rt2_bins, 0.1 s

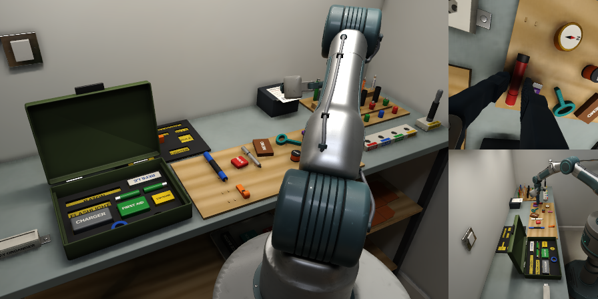R 548 -462 897, -1 11 -99, 0 99 11, 26. Base. Camera -265 309 1572, 73 -37 -57, -44 -90 2

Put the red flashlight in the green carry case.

0 128 128 126 128 128 128 180 128 128 128
